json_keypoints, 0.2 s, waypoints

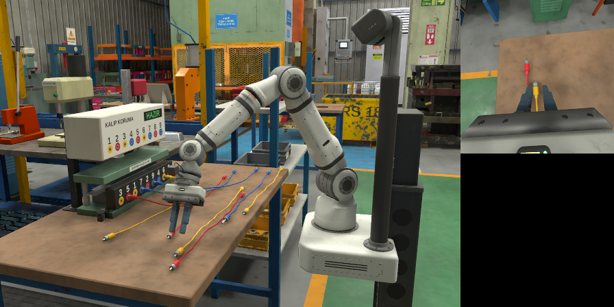R 479 435 931, 3 54 -84, 100 -6 0, 21. Base. Camera 54 1419 1381, 26 -94 -22, -96 -26 -1
{"arm": {"points": [475.8, 369.9, 1032.0, 458.8, 436.0, 931.2, 499.4, 433.7, 931.0]}, "base": [0.0, 0.0, 0.000]}

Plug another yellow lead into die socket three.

{"arm": {"points": [471.9, 374.3, 1008.7, 455.0, 440.5, 907.9, 495.7, 438.1, 907.8]}, "base": [0.1, 0.0, 0.000]}
